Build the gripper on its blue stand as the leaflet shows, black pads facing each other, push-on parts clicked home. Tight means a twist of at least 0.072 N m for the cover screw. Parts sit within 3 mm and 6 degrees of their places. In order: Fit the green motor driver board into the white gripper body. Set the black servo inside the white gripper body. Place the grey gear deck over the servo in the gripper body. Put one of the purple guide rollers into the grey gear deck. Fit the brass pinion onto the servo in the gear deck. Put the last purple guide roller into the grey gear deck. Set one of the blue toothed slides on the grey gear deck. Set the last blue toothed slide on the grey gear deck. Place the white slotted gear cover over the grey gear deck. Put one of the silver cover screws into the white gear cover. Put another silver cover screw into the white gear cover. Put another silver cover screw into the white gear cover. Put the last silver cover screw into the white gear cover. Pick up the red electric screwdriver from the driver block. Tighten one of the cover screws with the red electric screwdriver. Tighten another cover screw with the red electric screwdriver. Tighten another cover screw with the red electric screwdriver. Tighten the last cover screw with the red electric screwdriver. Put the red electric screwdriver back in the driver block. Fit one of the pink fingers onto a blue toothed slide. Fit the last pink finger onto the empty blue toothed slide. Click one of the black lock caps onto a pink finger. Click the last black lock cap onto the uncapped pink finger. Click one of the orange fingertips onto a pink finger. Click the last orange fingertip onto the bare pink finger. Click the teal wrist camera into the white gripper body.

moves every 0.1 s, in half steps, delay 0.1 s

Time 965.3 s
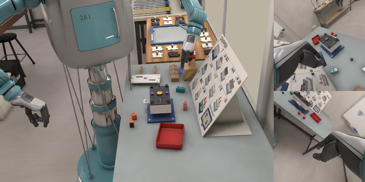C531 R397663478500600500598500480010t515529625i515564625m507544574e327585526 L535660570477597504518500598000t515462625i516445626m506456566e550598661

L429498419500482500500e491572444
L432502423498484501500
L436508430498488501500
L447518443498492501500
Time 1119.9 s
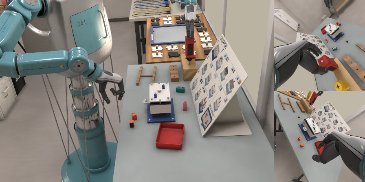C531 R465653495501600500592500540017t515524624i515569625m507544574e373596475 L553644616500600501497499600056t515489624i524418626m507418625e505604689

L500534500
L500530500
L500528500
L500520500
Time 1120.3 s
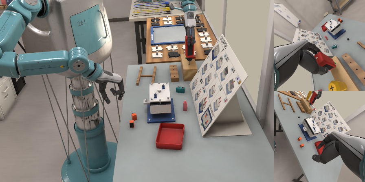C531 R465653495501600500592500540017t515524624i515569625m507544574e373596475 L553651616500600500495500600056t515489624i524418626m507418625e504606689

L500512500
hold
hold
Lt500498500i500503500m500503500
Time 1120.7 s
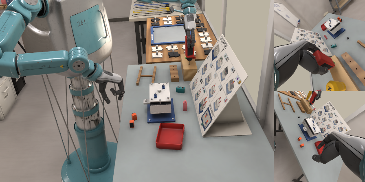C531 R465653495501600500592500540017t515524624i515569625m507544574e373596475 L553652616500600500495500600056t515489624i524418626m507418625e504607689

L500500500t500495500i500505500m500505500
Li500505500m500505500
Lt500496500i500505500m500505500
Lt500496500i500505500m500505500
Lt500496500i500505500m500501500
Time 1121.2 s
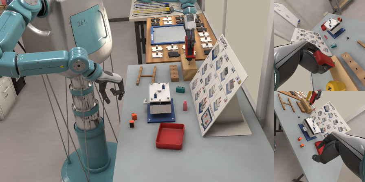C531 R465653495500600500592500540017t515524624i515569625m507544574e373596475 L553653616500600500495500600047t515484625i524423626m506423626e504607689

Lt500496500i500505500m500499500
Lt500496500i500503500
Lt500499500i500502500m500502500
Lt500495499i500503499m500504499
Lt500494499i499504499m500505499
Lt500493499i499505499m500504499
